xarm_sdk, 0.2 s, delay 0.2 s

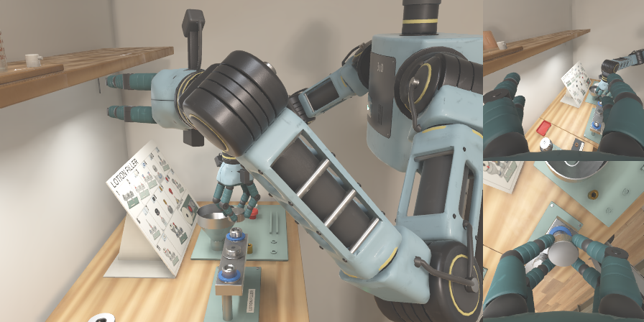R 417 -111 179, 0 -1 -100, -81 -58 0, 22, tips 19 -19 130, 19 19 130, -19 18 130, -19 -18 130. L 462 310 532, 48 -87 -10, -87 -48 -9, 112, tips 19 66 131, 19 -66 131, -19 -66 131, -19 66 131. Base. Camera 323 864 619, 8 -95 -30, -100 -7 -3
right.set_servo_cartesian([416.6, -111.2, 178.5, 179.8, -0.3, -54.2])
right.set_gripper_position(164)
right.move_thumb(18.9, -18.9, 130.2)
right.move_index(18.6, 18.9, 130.3)
right.move_middle(-18.6, 17.8, 130.2)
right.move_ring(-18.6, -18.2, 129.9)
left.set_servo_cartesian([461.8, 310.4, 532.1, -138.7, -82.1, -102.4])
left.set_gripper_position(850)
left.move_thumb(18.6, 66.1, 131.0)
left.move_index(18.6, -66.1, 131.0)
left.move_middle(-18.6, -66.1, 131.0)
left.move_ring(-18.6, 66.2, 131.0)
base.move(0.0, 0.0, 0.0)

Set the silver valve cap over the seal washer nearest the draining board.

right.set_servo_cartesian([419.6, -105.0, 168.2, 180.0, 0.0, -46.5])
right.set_gripper_position(53)
right.move_thumb(18.9, -10.6, 127.2)
right.move_index(18.6, 4.4, 124.6)
right.move_middle(-18.6, 5.7, 126.2)
right.move_ring(-18.6, -5.9, 125.2)
left.set_servo_cartesian([461.0, 309.8, 532.5, -138.1, -82.0, -103.1])
base.move(-0.1, 0.0, 0.0)
